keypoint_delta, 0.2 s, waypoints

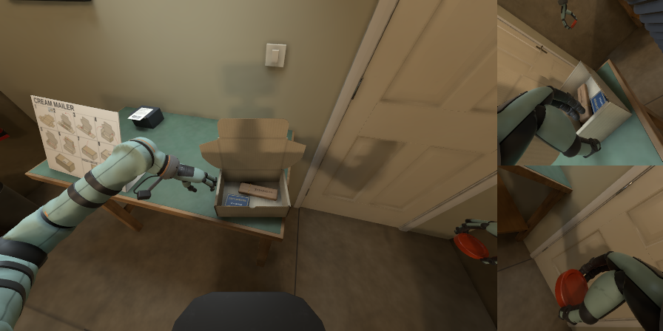R 545 429 123, 11 99 1, -1 -1 100, 50, tips 12 10 104, 17 74 105, 3 72 105. L -144 436 294, 9 99 14, -99 10 -9, 41, tips 12 -12 105, 18 -67 105, 3 -66 105. Base. Head 0 40. Camera 555, 0 74 67, 100 0 0

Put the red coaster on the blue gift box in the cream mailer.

R458500525500501515490502485t502528494i500482498m501490499 L485493519503503466509499481t500500500i500500500m500500500 B500500500
